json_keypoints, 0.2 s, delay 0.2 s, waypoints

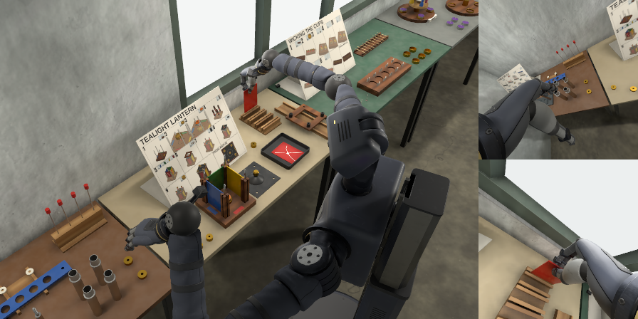R 647 -610 146, 0 0 -100, 95 -30 0, 0, tips 14 41 124, 24 53 126, 6 54 125, -10 41 57, -22 41 52. L 443 343 347, 0 0 -100, -100 0 0, 96, tips 15 12 123, 21 -106 124, 4 -106 125, -13 -107 122, -28 -104 102. Base. Camera -26 826 1287, 32 -64 -70, -90 -45 0
{"right": {"points": [646.5, -610.8, 265.8, 637.1, -607.4, 145.8, 656.2, -613.5, 145.8], "thumb": [14.5, 40.7, 124.3], "index": [23.6, 52.9, 125.7], "middle": [5.8, 53.7, 124.8], "ring": [-9.6, 40.7, 57.1], "little": [-21.5, 40.8, 51.8]}, "left": {"points": [442.8, 343.2, 467.4, 384.7, 343.1, 347.4, 500.7, 343.2, 347.3], "thumb": [15.0, 12.0, 123.1], "index": [21.1, -105.7, 124.2], "middle": [4.0, -106.2, 125.3], "ring": [-12.6, -106.9, 121.5], "little": [-28.2, -104.4, 102.2]}, "base": [0.0, 0.0, 0.000]}

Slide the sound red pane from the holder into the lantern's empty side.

{"right": {"points": [647.0, -610.5, 269.6, 637.2, -606.9, 149.7, 656.3, -612.8, 149.6], "thumb": [17.8, 61.8, 115.9], "index": [20.8, 41.2, 120.8], "middle": [5.3, 44.8, 120.1], "ring": [-10.4, 42.5, 55.9], "little": [-21.4, 41.2, 51.1]}, "left": {"points": [443.0, 343.5, 467.1, 384.9, 343.4, 347.1, 500.9, 343.5, 347.0]}, "base": [0.4, 0.2, 0.000]}
